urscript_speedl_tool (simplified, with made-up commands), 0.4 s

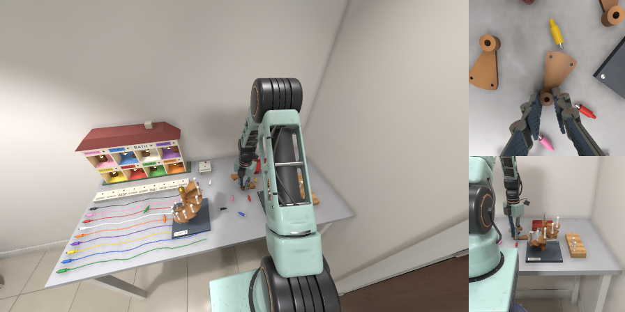R 51 699 532, -1 100 -1, 88 0 -47, 20. Base. Camera 729, 0 67 74, 100 0 0

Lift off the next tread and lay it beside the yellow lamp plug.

speedl(in_tool([0.000, 0.001, -0.005, 0.00, 0.00, 0.00]), a=5)
rq_move(188)
set_base([0.000, 0.000, 0.000])
